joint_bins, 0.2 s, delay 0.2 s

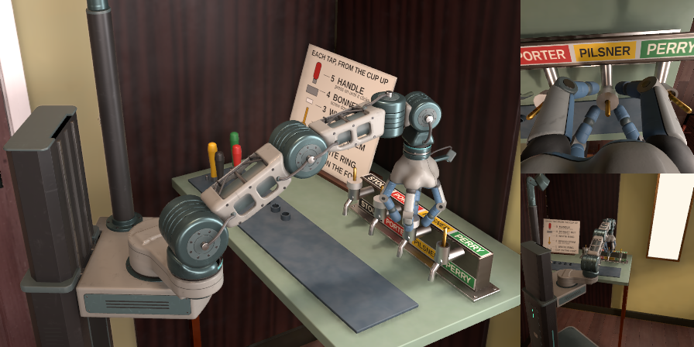R joints 52 -82 54 37 12 89 122, 622 105 135, 0 0 -100, -27 -96 0, 44, tips 0 -32 158, 32 0 157, 0 31 158, -32 0 157. Torso joints 569. Base. Camera 382 -1356 1011, -6 88 -46, 100 6 -2

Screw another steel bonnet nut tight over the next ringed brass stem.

127 135 128 128 87 129 88 70 128 128 128 128 128 128 128 128 128 128 128 128 126 128 128 128
